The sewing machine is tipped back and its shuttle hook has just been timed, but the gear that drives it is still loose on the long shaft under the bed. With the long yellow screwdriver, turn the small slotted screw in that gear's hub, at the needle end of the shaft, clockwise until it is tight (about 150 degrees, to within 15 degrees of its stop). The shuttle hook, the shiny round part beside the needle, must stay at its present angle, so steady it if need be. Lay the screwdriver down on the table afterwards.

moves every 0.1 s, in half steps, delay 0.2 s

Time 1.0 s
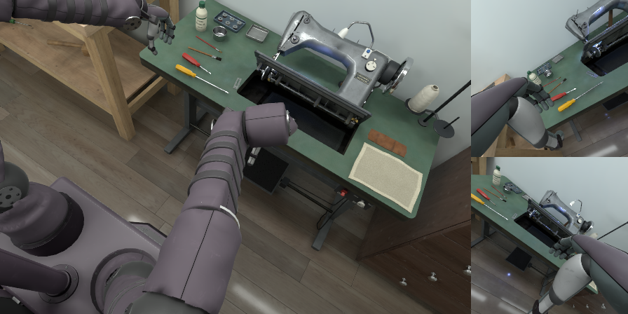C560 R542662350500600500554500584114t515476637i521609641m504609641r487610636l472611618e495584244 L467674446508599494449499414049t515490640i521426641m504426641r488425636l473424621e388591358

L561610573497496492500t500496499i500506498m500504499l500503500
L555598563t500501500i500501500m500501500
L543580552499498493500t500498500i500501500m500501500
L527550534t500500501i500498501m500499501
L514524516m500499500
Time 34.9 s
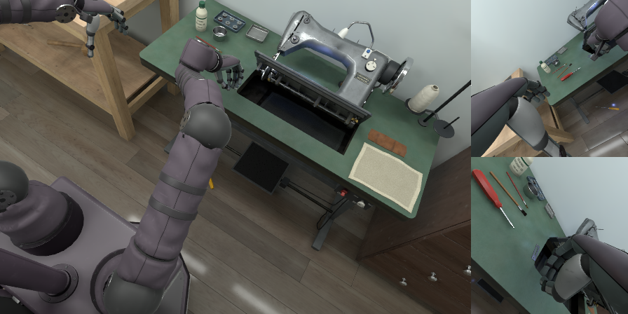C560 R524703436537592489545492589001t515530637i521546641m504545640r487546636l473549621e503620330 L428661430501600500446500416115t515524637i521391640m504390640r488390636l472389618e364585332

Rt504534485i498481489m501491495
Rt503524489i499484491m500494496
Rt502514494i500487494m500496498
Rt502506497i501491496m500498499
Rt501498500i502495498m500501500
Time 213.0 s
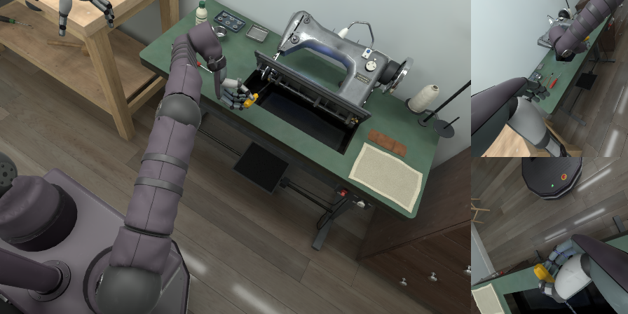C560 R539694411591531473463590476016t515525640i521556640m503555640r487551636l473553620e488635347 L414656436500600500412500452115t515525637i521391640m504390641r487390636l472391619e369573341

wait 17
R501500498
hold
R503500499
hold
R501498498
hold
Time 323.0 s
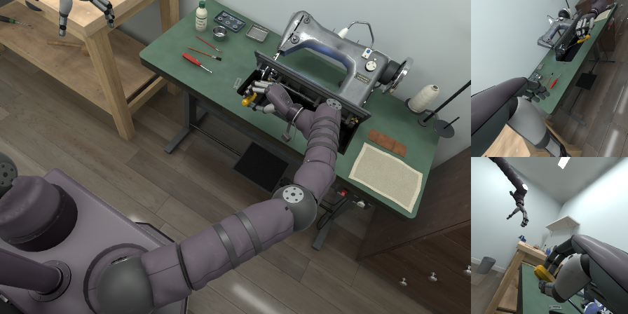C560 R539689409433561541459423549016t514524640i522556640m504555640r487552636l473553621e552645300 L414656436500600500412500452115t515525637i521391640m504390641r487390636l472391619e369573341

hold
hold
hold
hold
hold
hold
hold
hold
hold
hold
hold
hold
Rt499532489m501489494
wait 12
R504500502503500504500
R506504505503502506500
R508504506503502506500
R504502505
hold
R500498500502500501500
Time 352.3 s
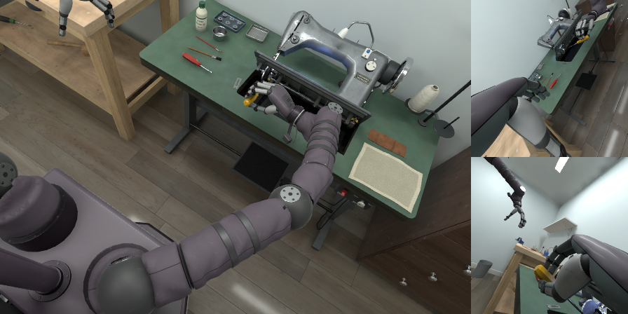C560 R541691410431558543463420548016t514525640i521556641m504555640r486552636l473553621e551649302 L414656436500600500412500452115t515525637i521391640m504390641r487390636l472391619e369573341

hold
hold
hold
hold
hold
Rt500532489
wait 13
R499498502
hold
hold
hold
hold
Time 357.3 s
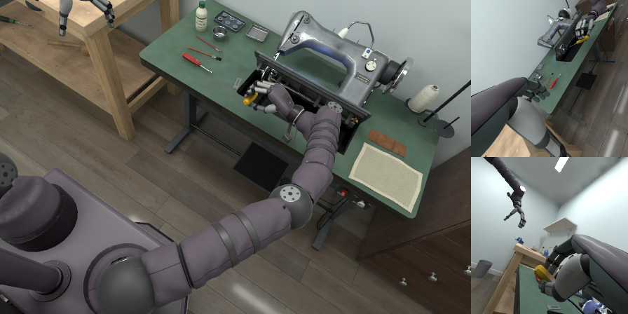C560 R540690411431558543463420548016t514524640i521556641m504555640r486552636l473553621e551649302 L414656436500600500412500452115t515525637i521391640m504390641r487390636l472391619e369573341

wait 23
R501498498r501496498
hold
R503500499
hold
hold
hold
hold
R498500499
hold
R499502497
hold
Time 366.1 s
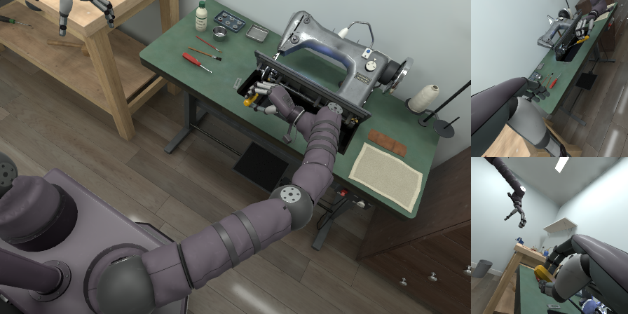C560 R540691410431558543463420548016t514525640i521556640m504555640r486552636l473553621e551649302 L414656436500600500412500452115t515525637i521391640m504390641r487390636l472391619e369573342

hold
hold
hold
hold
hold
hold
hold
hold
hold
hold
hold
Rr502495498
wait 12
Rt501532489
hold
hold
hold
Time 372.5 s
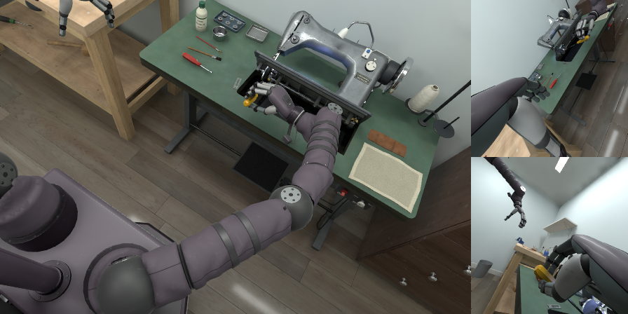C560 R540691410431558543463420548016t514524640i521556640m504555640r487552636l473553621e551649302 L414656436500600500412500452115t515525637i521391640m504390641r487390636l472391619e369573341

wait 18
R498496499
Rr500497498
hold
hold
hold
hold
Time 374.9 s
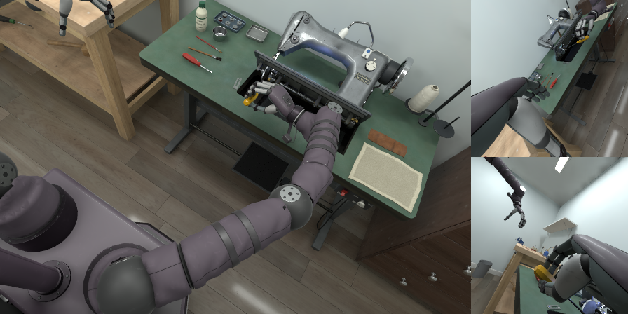C560 R540691411431558543463420548016t514524640i521556640m504555640r487552635l473553621e551649302 L414656436500600500412500452115t515525637i521391640m504390641r487390636l472391619e369573341

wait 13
Rr501498499
hold
hold
R496498498
R496500498
R496500498
hold
hold
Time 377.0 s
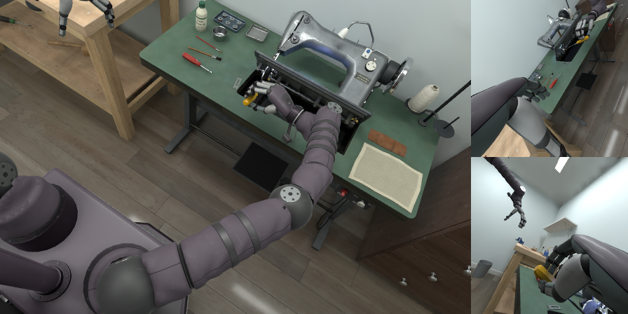C560 R540691411431558543463420548016t514525640i521556640m504555640r487553635l473553621e551649302 L414656436500600500412500452115t515525637i521391640m504390641r487390636l472391619e369573341

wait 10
Rr500499500
hold
hold
hold
hold
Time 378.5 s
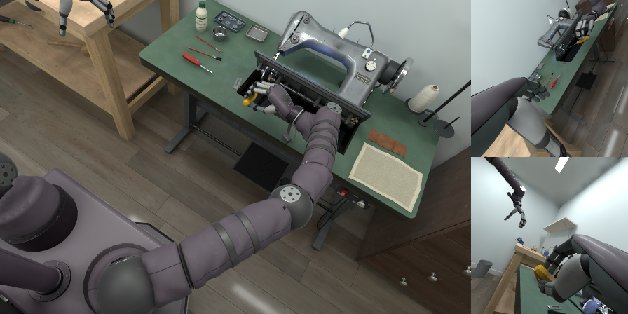C560 R540691411431558543463420548016t514525640i521556640m504555640r487553636l473553621e551649302 L414656436500600500412500452115t515525637i521391640m504390641r487390636l472391619e369573341

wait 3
R499500497
hold
hold
R499500497
hold
R497500496
hold
hold
R499498497
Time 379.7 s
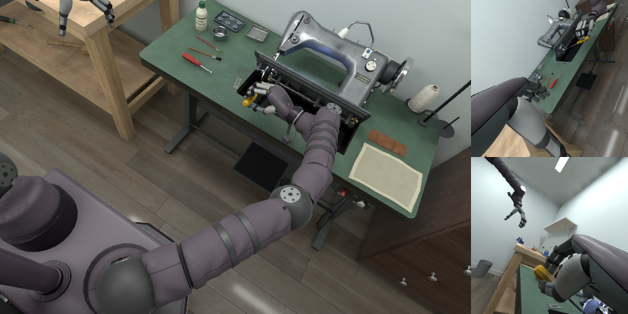C560 R540692410431558543463420548016t514525640i521556640m504555640r487553636l473553621e551649302 L414656436500600500412500452115t515525637i521391640m504390641r487390636l472391619e369573341

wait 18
R502498501
R503500504
hold
hold
hold
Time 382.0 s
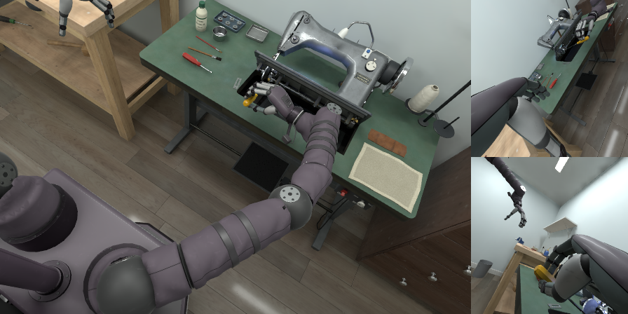C560 R540692411431558543463420548016t514525640i521556641m504555640r487553635l473553621e551650302 L414656436500600500412500452115t515525637i521391640m504390641r487390636l472391619e369573341

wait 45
R502496501497498494500t502532489m501487493r500500501
R502494501493496487500
R502492501490494484500
R502494501491494486500t501532489r500499500
R502496501497498494500
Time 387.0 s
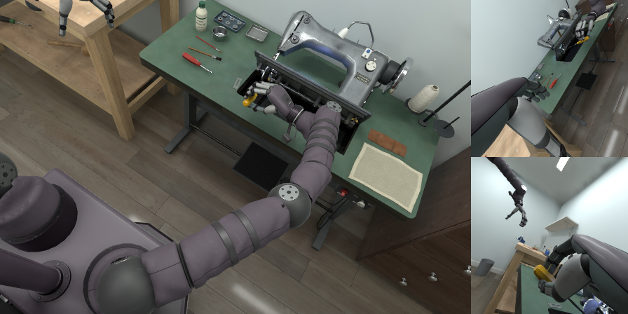C560 R540692411432562541459423549016t515525640i521556641m505555640r487553636l473553621e550648304 L414656436500600500412500452115t515525637i521391640m504390641r487390636l472391619e369573342

R503498499501502503500
R502500496506506510500
R503502495511508514500
R502504496511508517500
R502504496511508517500
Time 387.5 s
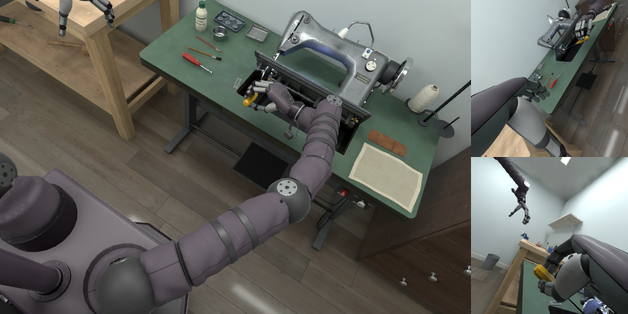C560 R540691411433563540458424549016t515525640i521556640m505555640r487553636l473553621e550648304 L414656436500600500412500452115t515525637i521391640m504390641r487390636l472391619e369573342

R501500498506504510500
R501498498500500500500
R499494502494496490500
R499494502490494484500
R499494502489492483500t500532489m500488494r500498499
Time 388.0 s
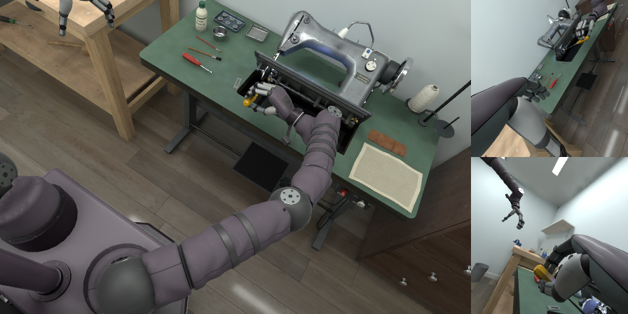C560 R540691411430556544465419547016t515525640i521556640m505555640r487553636l473553621e551651302 L414656436500600500412500452115t515525637i521391640m504390641r487390636l472391619e369573341

R500494500490494484500
R500496500495498493500
R501498498502502501500
R502500496505504507500
R502502496506504510500
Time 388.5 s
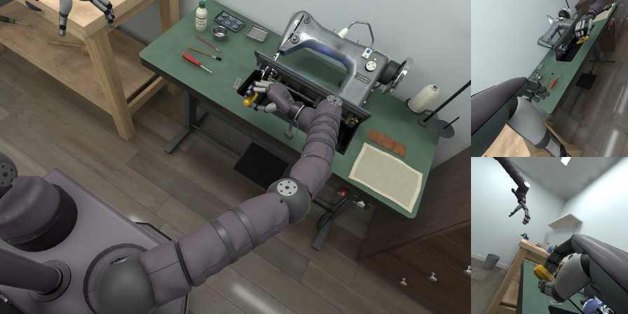C560 R540691411434565538456425550016t515525640i521556640m505555640r487552636l473553621e549647304 L414656436500600500412500452115t515525637i521391640m504390641r487390636l472391619e369573342

R501500498505504507500
hold
hold
hold
hold
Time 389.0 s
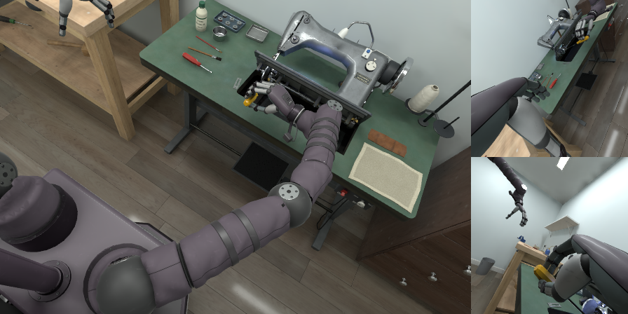C560 R541691411432560542461422548016t515525640i521556640m505555640r487552636l473553621e550649303 L414656436500600500412500452115t515525637i521391640m504390641r487390636l472391619e369573341

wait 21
R499498497
R498498495
R500496496
hold
hold
R499496497
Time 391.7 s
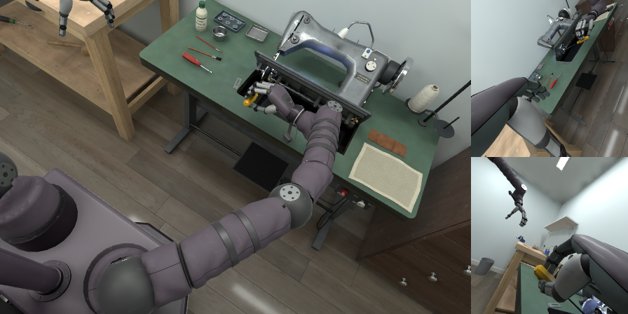C560 R541691410432560542461422548016t515525640i521556640m505555640r487553636l473553621e551648302 L414656436500600500412500452115t515525637i521391640m504390641r487390636l472391619e369573342

hold
hold
hold
hold
R499496497
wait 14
R500498500
hold
R501498503
hold
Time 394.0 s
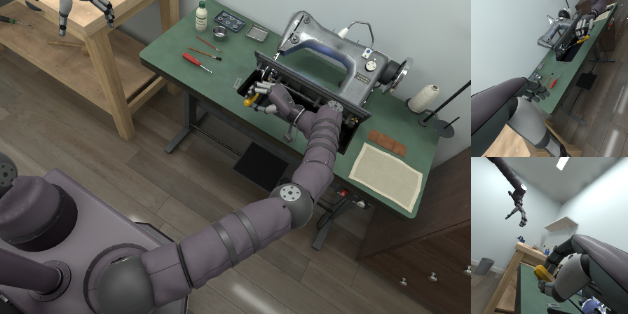C560 R541691410432560542461422548016t515525640i521556640m505555640r487553636l473553621e551648302 L414656436500600500412500452115t515525637i521391640m504390641r487390636l472391619e369573341

hold
R500500500
hold
hold
hold
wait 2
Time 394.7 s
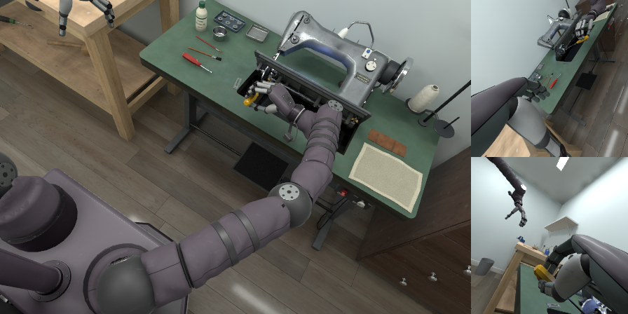C560 R541691411432560542461422548016t515525640i522556641m505555640r487552636l473553621e550649303 L414656436500600500412500452115t515525637i521391640m504390641r487390636l472391619e369573342

Ri499485494r501497499
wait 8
R499498497
R498496495
hold
R498498495
hold
hold
hold
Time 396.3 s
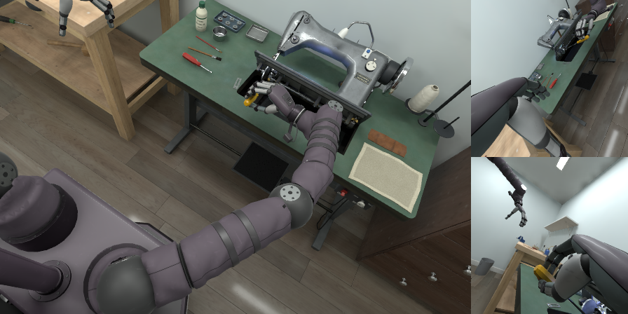C560 R541691410432560542461422548016t515524640i522556641m505555640r487552636l473553621e551648302 L414656436500600500412500452115t515525637i521391640m504390641r487390636l472391619e369573341

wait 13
R500498500
hold
R501500503
hold
hold
hold
hold
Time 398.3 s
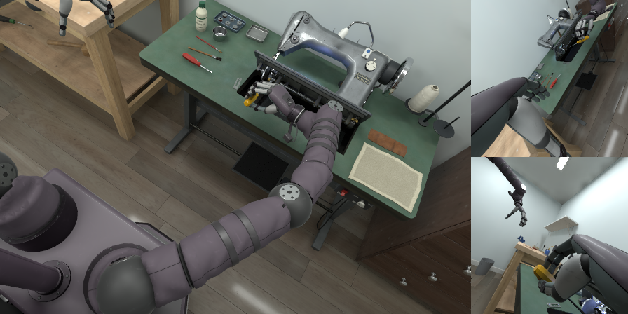C560 R541691411432560542461422548016t515525640i522556641m505555640r487552636l473553621e550649303 L414656436500600500412500452115t515525637i521391640m504390641r487390636l472391619e369573341

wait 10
R499498497
R498496495
hold
hold
R497498496
hold
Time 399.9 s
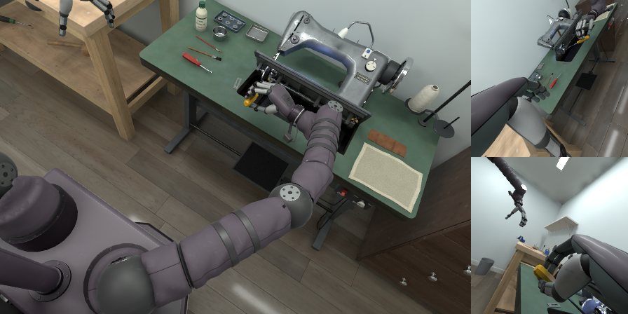C560 R541691410432560542461422548016t515524640i522556641m505555640r487552636l473553621e551648302 L414656436500600500412500452115t515525637i521391640m504390641r487390636l472391619e369573342

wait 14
R500498500
R502498501
R501500503
R502500501
hold
hold
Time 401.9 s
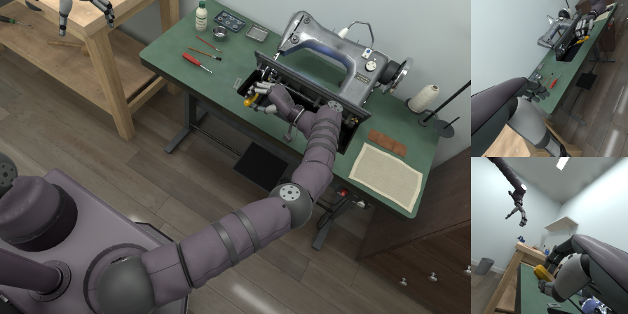C560 R541691411432560542461422548016t515524640i522556641m505555640r487552636l473553621e551649303 L414656436500600500412500452115t515525637i521391640m504390641r487390636l472391619e369573341

hold
R500498500
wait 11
Rm499488494r501496498
hold
hold
hold
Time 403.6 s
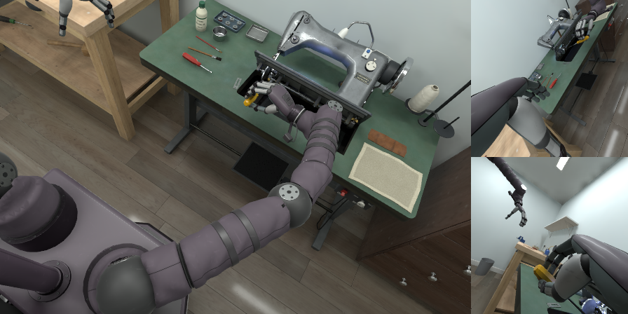C560 R541691411432560542461422548016t515524640i522556641m504555640r488552636l473553621e550649303 L414656436500600500412500452115t515525637i521391640m504390641r487390636l472391619e369573342

hold
hold
R501498498500500500500
R500498496
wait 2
R497498496
hold
Ri498485493r500497499
hold
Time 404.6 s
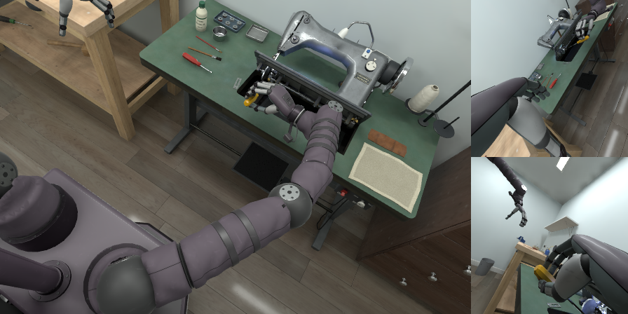C560 R541691410432560542461422548016t515524640i522556641m503555640r488552635l473553621e551649303 L414656436500600500412500452115t515525637i521391640m504390641r487390636l472391619e369573341

hold
hold
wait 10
R498494499
R497492501
hold
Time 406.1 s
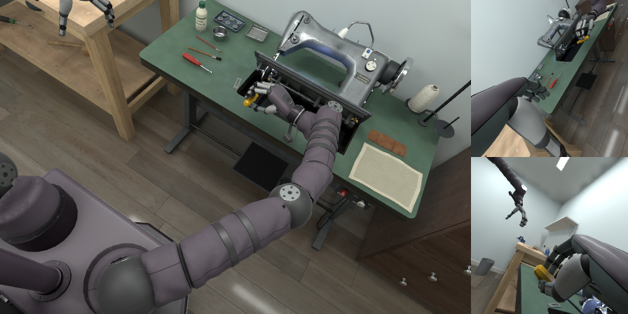C560 R541691410432560542461422548016t515525640i521556640m503555640r487552635l473553621e551649302 L414656436500600500412500452115t515525637i521391640m504390641r487390636l472391619e369573341

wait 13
R498496499
hold
R500496500
R500498500
R502498501
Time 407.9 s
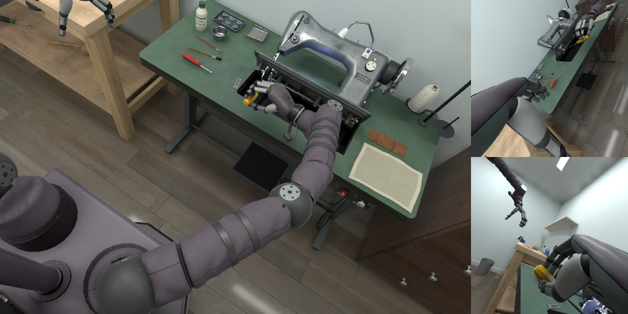C560 R540690411432560542461422548016t515525640i521556640m503555640r487552635l473553621e551648303 L414656436500600500412500452115t515525637i521391640m504390641r487390636l472391619e369573341

hold
R500498500t499532489i499484493r500498500
hold
R500500500
hold
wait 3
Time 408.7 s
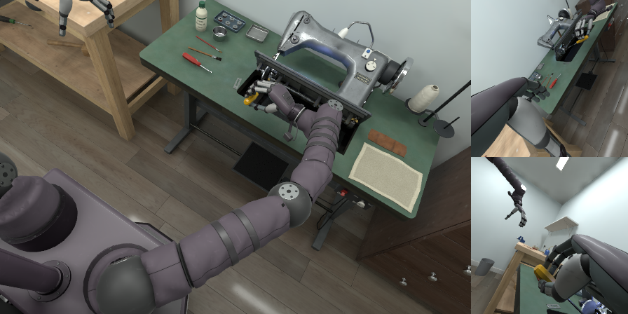C560 R541690411432560542461422548016t515524640i522556640m503555640r487552636l473553621e550649303 L414656436500600500412500452115t515525637i521391640m504390641r487390636l472391619e369573341

hold
hold
hold
hold
Rr501497499
hold
R500498500
hold
hold
hold
R499498497
R497498496
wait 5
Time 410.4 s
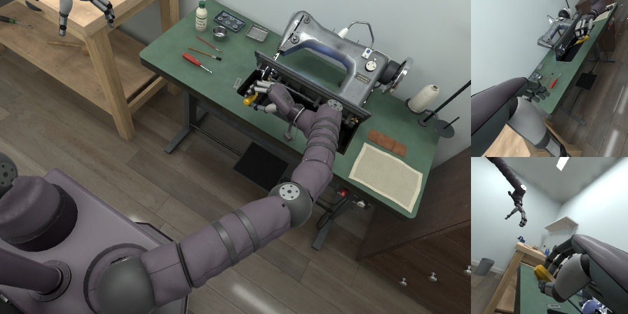C560 R540690411432560542461422548016t514524640i522556640m503555640r487552636l473553621e550648303 L414656436500600500412500452115t515525637i521391640m504390641r487390636l472391619e369573341

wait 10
R498500495
R499502493
hold
hold
hold
hold
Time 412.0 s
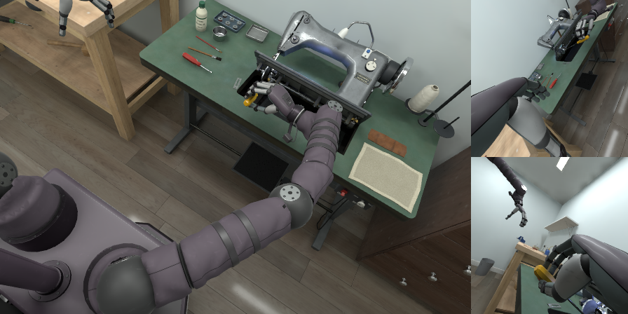C560 R540691410432560542461422548016t514524640i522556640m503555640r487552636l473553621e551648302 L414656436500600500412500452115t515525637i521391640m504390641r487390636l472391619e369573341

Rm501487493
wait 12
R500498500
R502498501
hold
R502498501
hold
hold
hold
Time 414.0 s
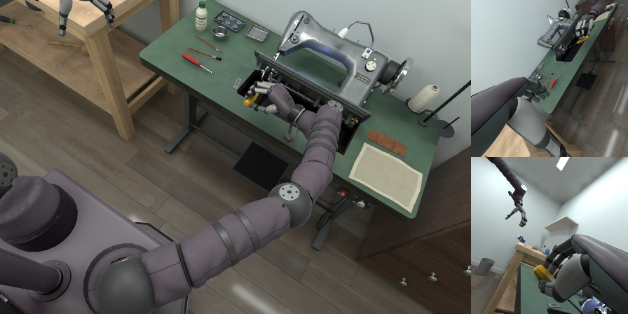C560 R541691411432560542461422548016t514524640i522556640m503555640r487552636l473553621e550649303 L414656436500600500412500452115t515525637i521391640m504390641r487390636l472391619e369573341

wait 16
R498498499
R497498496
R498498495503502504500
R501498494505504507500
R503498495508506511500m502487493r500496498
R503498495508506511500
R500498496507504508500
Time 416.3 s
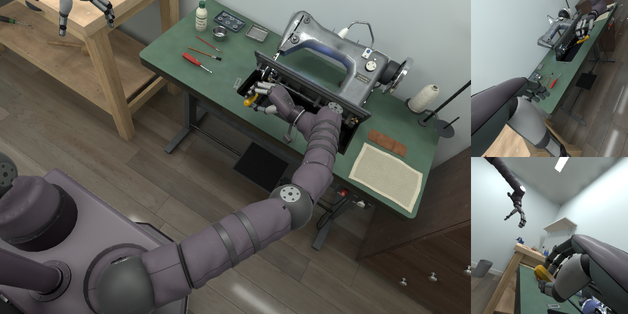C560 R541691410431557544464420547016t514524640i522556640m504555640r487552636l473553621e551650301 L414656436500600500412500452115t515525637i521391640m504390641r487390636l472391619e369573341

Rm500488494
hold
hold
hold
hold
hold
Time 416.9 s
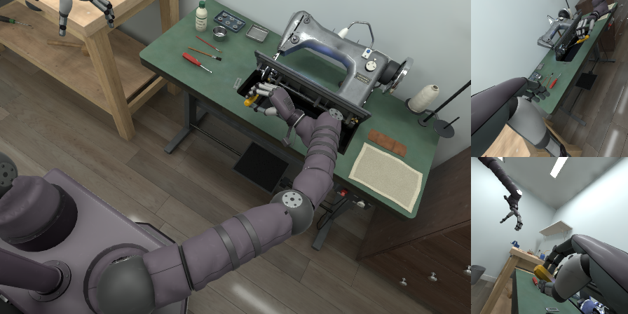C560 R541691410429553547468417546016t514524640i522556640m505555640r487552636l473553621e552652300 L414656436500600500412500452115t515525637i521391640m504390641r487390636l472391619e369573341

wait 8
R499500497
R499502497
hold
hold
hold
hold
Rt501532489i497484494r501495498
hold
hold
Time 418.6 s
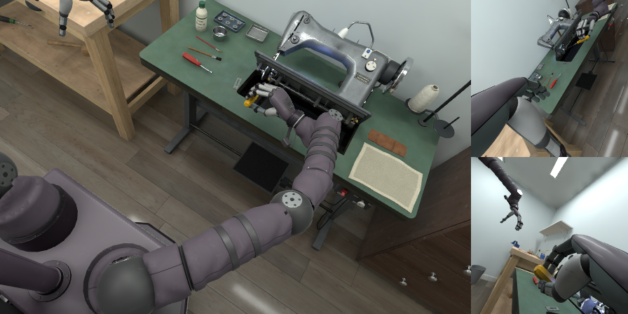C560 R541691410429553547468417546016t514524640i522556640m505555640r487552636l473553621e552652300 L414656436500600500412500452115t515525637i521391640m504390641r487390636l472391619e369573341

hold
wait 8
R503494499
R505490498
hold
hold
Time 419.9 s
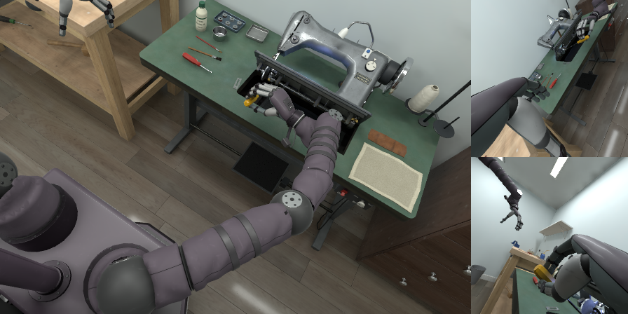C560 R541691410429553547468417546016t515525640i520556641m505555640r487551636l473553621e552652300 L414656436500600500412500452115t515525637i521391640m504390641r487390636l472391619e369573341

Rt499532489i499484493
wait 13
R496496500
R492496503
R492496503
hold
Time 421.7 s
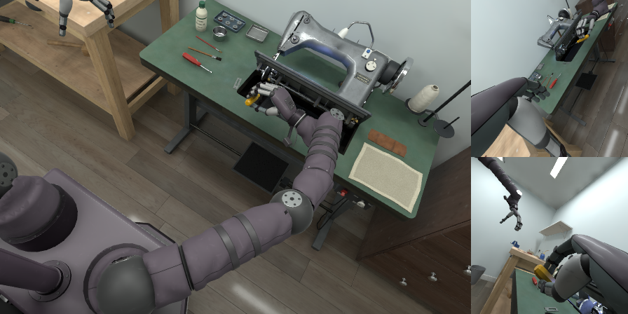C560 R542690410429553547468417546016t515524640i520556641m505555640r487551636l473553621e552651300 L414656436500600500412500452115t515525637i521391640m504390641r487390636l472391619e369573341

hold
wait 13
R496498500
R492498503
hold
hold
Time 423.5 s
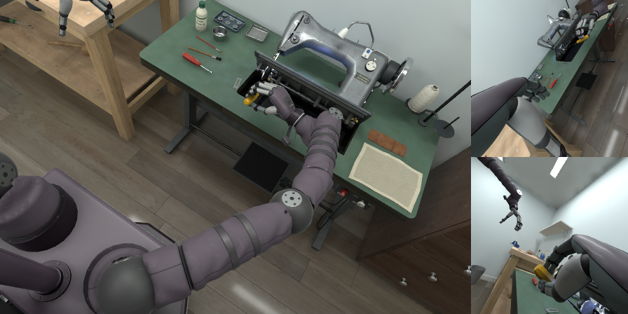C560 R541690411429553547468417546016t515524640i520556641m505555640r487551636l473553621e552651300 L414656436500600500412500452115t515525637i521391640m504390641r487390636l472391619e369573341

Rt498532489
hold
hold
hold
hold
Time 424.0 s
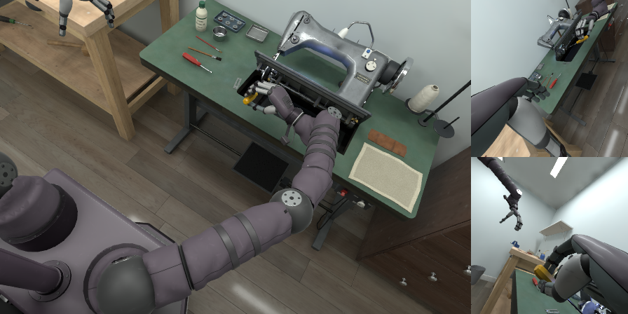C560 R540690411429553547468417546016t514524640i520556641m505555640r487552636l473553621e552651301 L414656436500600500412500452115t515525637i521391640m504390641r487390636l472391619e369573341

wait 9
R499498497
hold
R499500497
R500500500
hold
hold
R500498500
hold
hold
hold
hold
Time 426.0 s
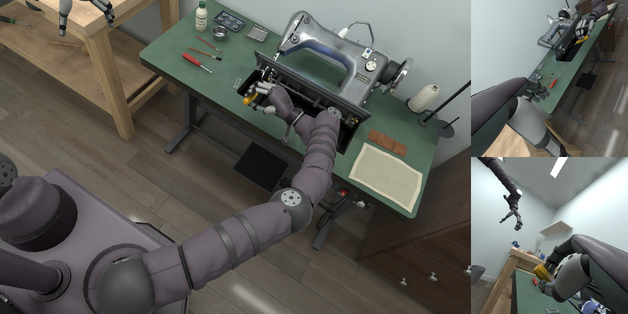C560 R540690411429553547468417546016t514525640i520556641m505555640r487552636l473553621e552652301 L414656436500600500412500452115t515525637i521391640m504390641r487390636l472391619e369573341

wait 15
R501500498501500503500
R501500498503502506500
R501502498506504510500
R502500496508506511500
R502500496508506511500
R501500498508506511500
R501502498507506513500
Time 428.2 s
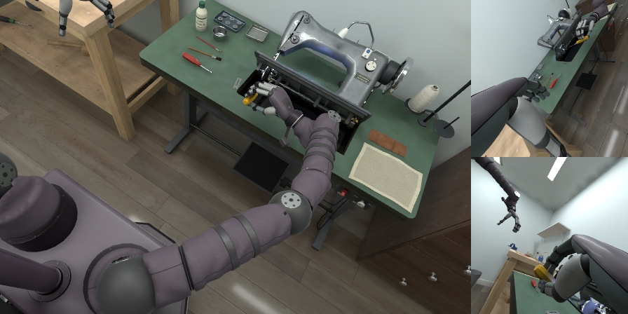C560 R540691411428549549472415544016t514524640i520556641m505555640r487552636l473553621e552654300 L414656436500600500412500452115t515525637i521391640m504390641r487390636l472391619e369573342

R501502498508504511500
R501500498505504507500
hold
hold
hold
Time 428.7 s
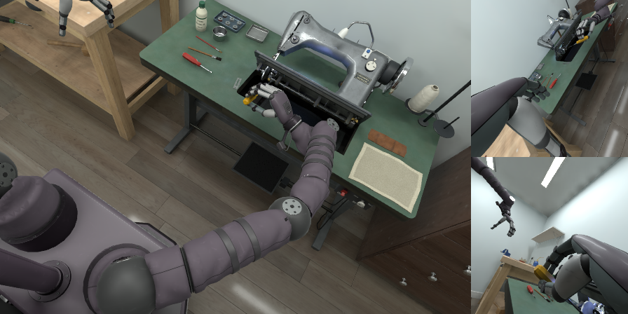C560 R540691411426541554480411541016t514524640i520556641m505555640r487552636l473553621e553658298 L414656436500600500412500452115t515525637i521391640m504390641r487390636l472391619e369573342

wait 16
R499498497
R497496496
R497494496497498494500
R496492498492494489500
R497492501490492484500
R496492503489492483500
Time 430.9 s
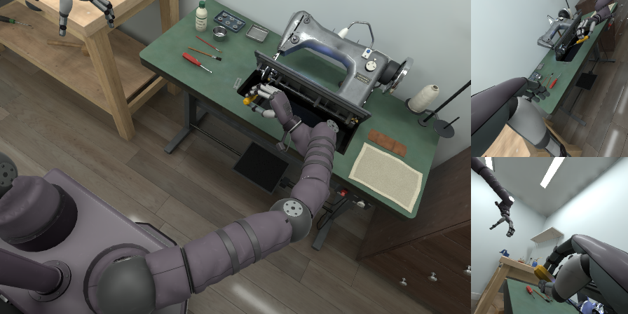C560 R540691411427542554480411541016t514524640i520556641m505555640r487552636l473553621e553657298 L414656436500600500412500452115t515525637i521391640m504390641r487390636l472391619e369573341

R496492503489492483500
R497492501490494484500
hold
R498496499497498494500
hold
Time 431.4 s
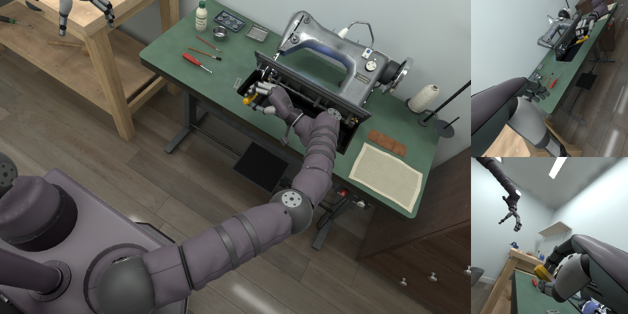C560 R540690411429553547468417546016t514524640i520556641m505555640r487552636l473553621e552651301 L414656436500600500412500452115t515525637i521391640m504390641r487390636l472391619e369573341

hold
R499498497
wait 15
R500498500
R500500500
hold
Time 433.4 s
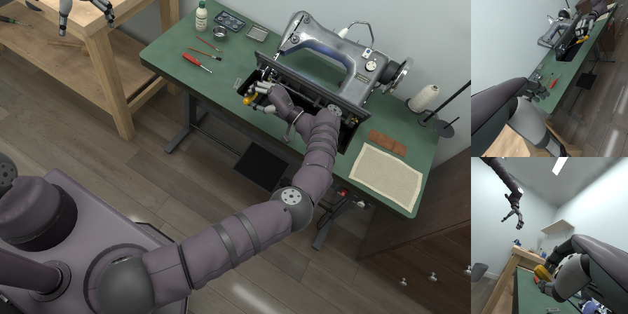C560 R540690411430555545466419547016t514524640i520556641m505555640r487552636l473553621e551650301 L414656436500600500412500452115t515525637i521391640m504390641r487390636l472391619e369573341

R500500500
hold
R500498500
hold
hold
